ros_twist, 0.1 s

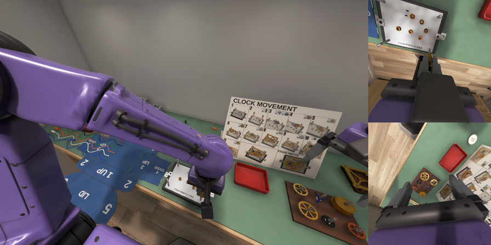R 370 -246 274, 0 0 -100, 69 72 0, 94. L 304 25 108, 0 0 -100, 0 -100 0, 11. Base. Head 20 40. Camera 130 29 548, 72 26 -65, 34 -94 0

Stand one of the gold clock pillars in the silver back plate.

right_twist: {linear: {x: 0.000, y: 0.000, z: 0.000}, angular: {x: 0.00, y: 0.00, z: 0.00}}
right_gripper: {position: 0.094}
left_twist: {linear: {x: 0.000, y: -0.004, z: -0.090}, angular: {x: 0.00, y: 0.00, z: 0.00}}
left_gripper: {position: 0.000}
cmd_vel: {linear: {x: 0.000, y: 0.000}, angular: {z: 0.00}}
head: {pan: 0.00, tilt: 0.00}
